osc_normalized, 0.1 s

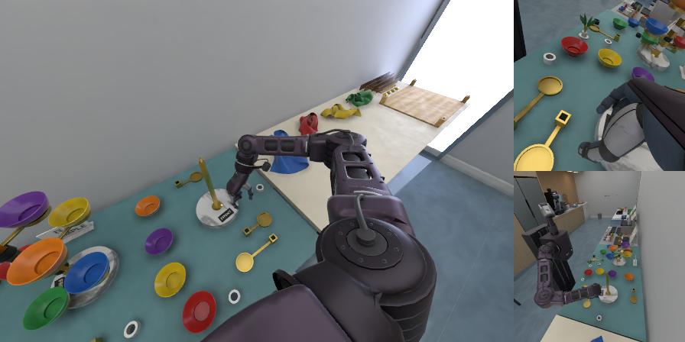R 386 -197 127, -31 -8 -95, -1 100 -8, 29, tips 13 11 104, 13 67 105, 5 37 62, -9 34 55, -18 33 50. Base. Head -37 49. Camera 113 -50 652, 52 -39 -76, -60 -80 0

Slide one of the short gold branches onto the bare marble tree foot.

[-0.016, 0.049, -0.074, -0.001, 0.083, -0.013, 0.29, 0.000, 0.000, 0.000, 0.000, 0.000, 0.000, 0.000, 0.000, 0.000, 0.000, 0.000, 0.000, 0.000, 0.000, 0.000, 0.000, 0.000, 0.000, 0.000, 0.000]
